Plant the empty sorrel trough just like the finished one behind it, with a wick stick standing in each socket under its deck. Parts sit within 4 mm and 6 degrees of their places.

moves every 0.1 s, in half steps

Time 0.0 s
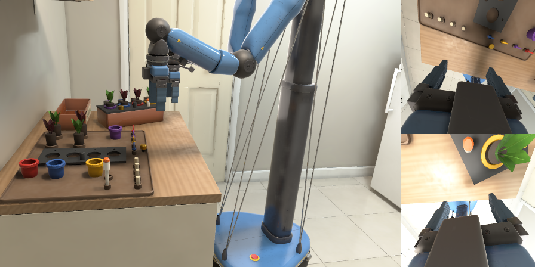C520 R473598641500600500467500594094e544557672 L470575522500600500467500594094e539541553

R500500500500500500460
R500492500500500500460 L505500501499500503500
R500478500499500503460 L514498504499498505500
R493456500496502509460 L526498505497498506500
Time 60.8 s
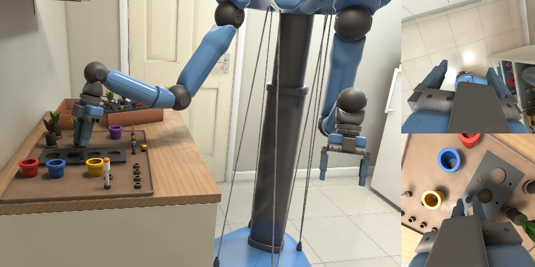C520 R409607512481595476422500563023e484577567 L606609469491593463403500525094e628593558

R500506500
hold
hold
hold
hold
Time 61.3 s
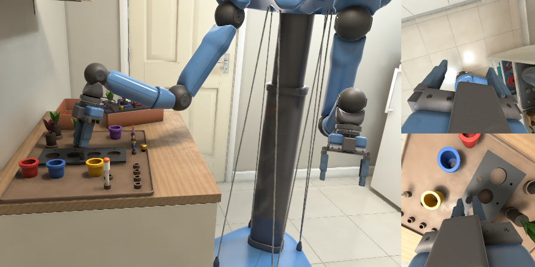C520 R409608512480595476422500563023e485577567 L606609469491593463403500525094e628593558

R501512502500500500513
R504524502
R505536501
R503542501
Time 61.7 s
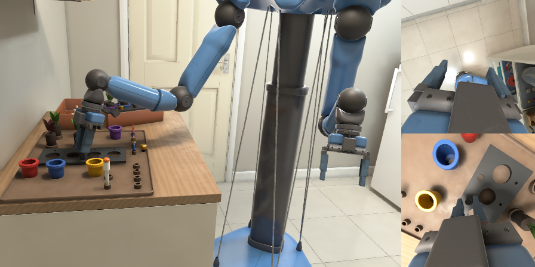C520 R410614512481595476422500563032e486578568 L606609469491593463403500525094e628593558

R503534501
R501522502
hold
R500502500
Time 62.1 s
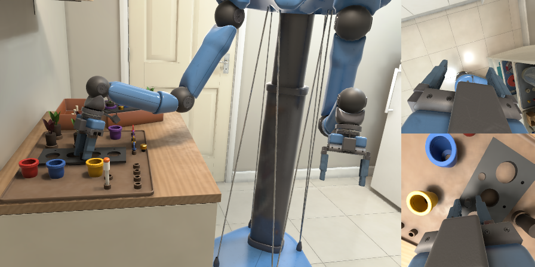C520 R410619512480595476422500563036e487579569 L606609469491593463403500525094e628593558

hold
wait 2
R500498500501500497472
hold
R500500500500500500500
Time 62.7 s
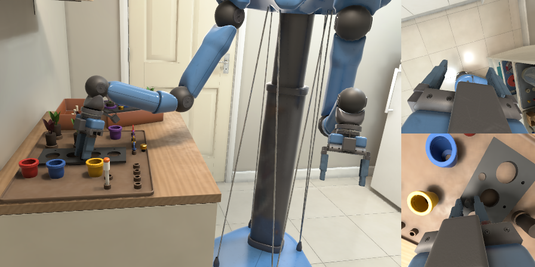C520 R410618512482595476422501563022e487579569 L606609469491593463403500525094e628593558

hold
hold
hold
R501492502
R501482502
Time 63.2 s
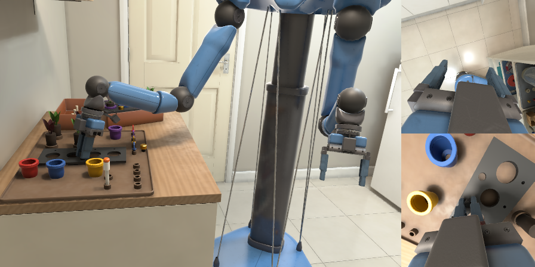C520 R410618512481595476422501563015e487579569 L606609469491593463403500525094e628593558

R500460500
R500436500
R500414500
R499398498
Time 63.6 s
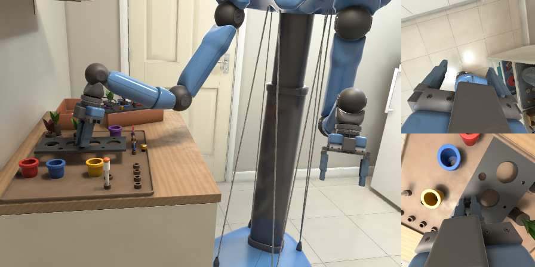C520 R410606512481595476422501563015e484577567 L606609469491593463403500525094e628593558

R498398501
R497406502499502503500
R488424519497508506500
R476444542495516508500
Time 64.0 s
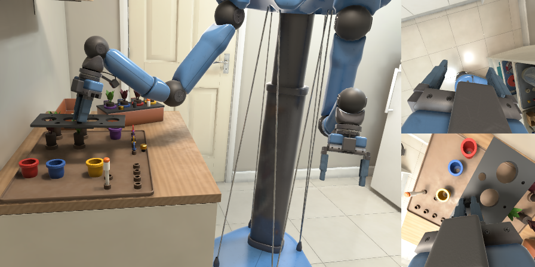C520 R409586514478594475424499565015e479573564 L606609469491593464403500525094e628593558

R465464567494522506500
R456482587498528504500
R451494599501532502500
R451500601502534499500
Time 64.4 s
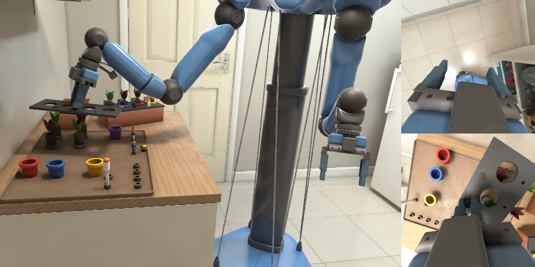C520 R399581531471593478439499579015e476573571 L606609469491593463403500525094e628593558

R453502597501536497500
R456502594501538497500
R456502591502538496500
R458502590502538496500
